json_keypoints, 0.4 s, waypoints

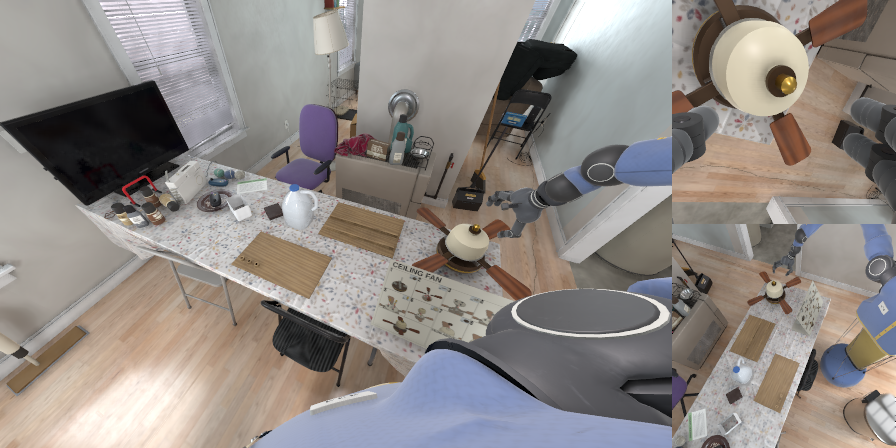R 449 -829 1102, 42 -20 -88, 82 -32 47, 100, tips 0 -62 176, 15 60 178, -15 60 178. Base. Head -23 46. Camera 126 -43 1698, 64 -27 -72, -39 -92 -1
{"arm": {"points": [398.2, -804.5, 1208.4, 399.8, -809.8, 1074.4, 498.3, -847.9, 1130.5], "thumb": [0.0, -62.0, 176.3], "index": [15.2, 60.2, 177.8], "middle": [-15.2, 60.0, 178.0]}, "base": [0.0, 0.0, 0.000], "head": [-0.399, 0.799]}

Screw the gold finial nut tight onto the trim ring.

{"done": true}
